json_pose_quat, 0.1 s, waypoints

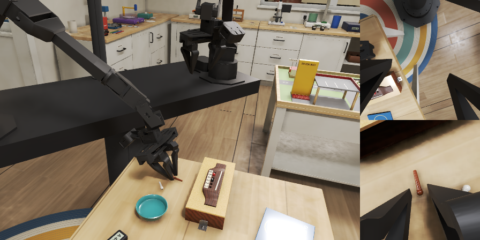R 443 -68 772, 37 20 -91, 49 -87 1, 20. L 342 96 1009, -7 1 -100, -2 100 2, 66. Camera 890 -382 1228, -71 53 -47, 58 81 4
{"right": {"position": [0.443, -0.068, 0.772], "rotation": [0.052, -0.944, -0.247, -0.212], "gripper": 0.020}, "left": {"position": [0.342, 0.096, 1.009], "rotation": [0.037, 0.013, -0.999, -0.007], "gripper": 0.066}}

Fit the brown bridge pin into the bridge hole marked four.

{"right": {"position": [0.443, -0.066, 0.772], "rotation": [0.053, -0.944, -0.246, -0.212], "gripper": 0.010}}
